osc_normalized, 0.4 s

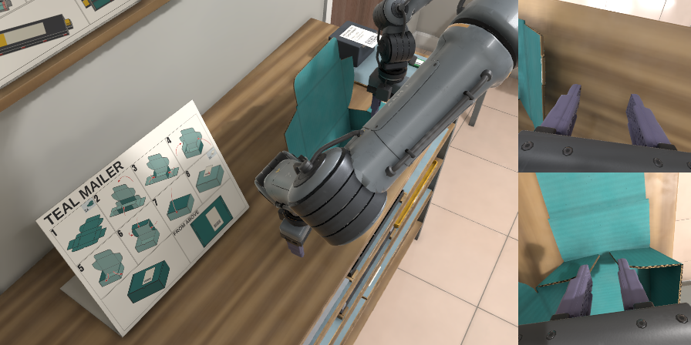R 316 -160 936, 0 0 -100, -100 -2 0, 35. L 296 282 911, 1 -26 -97, -2 96 -26, 60. Base. Camera -25 941 1872, 38 -58 -72, -84 -55 -1

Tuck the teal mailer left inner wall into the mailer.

[0.000, 0.000, 0.000, 0.000, 0.000, 0.000, 0.22, 0.007, -0.201, 0.130, 0.000, 0.000, 0.000, -0.28, 0.000, 0.000, 0.000]
